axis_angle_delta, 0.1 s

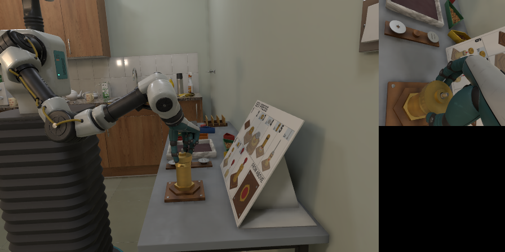R 547 -283 128, 0 1 -100, 51 86 1, 51, tips 15 12 124, 25 77 126, 7 78 125, -10 42 56, -22 42 51. Base. Camera 573 -1049 383, 0 98 -21, 100 -1 -5

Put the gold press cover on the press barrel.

position: 0.0 0.0 -0.4; gripper: 3.6; thumb: 0.1 1.8 -0.2; index: -0.1 -0.9 -0.1; middle: 0.0 -0.9 -0.2; ring: 0.0 0.0 0.0; little: 0.0 0.0 0.0
base: 0.0 0.0 0.0
